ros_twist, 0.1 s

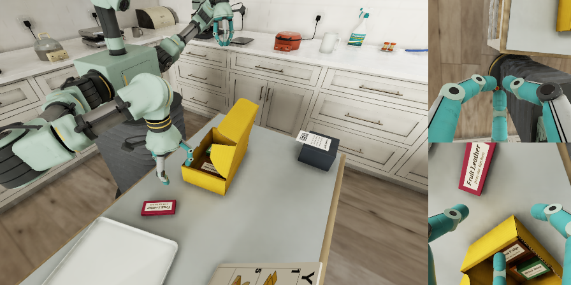R 437 -273 126, 4 0 -100, -34 94 -1, 85, tips 0 -50 147, 44 25 147, -43 25 147. L 343 328 333, 18 -19 -97, 47 -84 25, 10, tips 0 13 146, 11 -7 146, -11 -7 146. Base. Camera 726 -570 555, -34 69 -64, 90 44 -1

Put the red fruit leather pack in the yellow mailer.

right_twist: {linear: {x: -0.039, y: -0.171, z: -0.107}, angular: {x: -0.02, y: 0.08, z: 0.37}}
right_gripper: {position: 0.085}
right_thumb: {thumb_x: 0.000, thumb_y: 0.000, thumb_z: 0.000}
right_index: {index_x: 0.000, index_y: 0.000, index_z: 0.000}
right_middle: {middle_x: 0.000, middle_y: 0.000, middle_z: 0.000}
left_twist: {linear: {x: 0.002, y: 0.003, z: -0.001}, angular: {x: 0.00, y: 0.00, z: 0.00}}
left_gripper: {position: 0.010}
left_thumb: {thumb_x: 0.000, thumb_y: 0.000, thumb_z: 0.000}
left_index: {index_x: 0.000, index_y: 0.000, index_z: 0.000}
left_middle: {middle_x: 0.000, middle_y: 0.000, middle_z: 0.000}
cmd_vel: {linear: {x: 0.000, y: 0.000}, angular: {z: 0.00}}
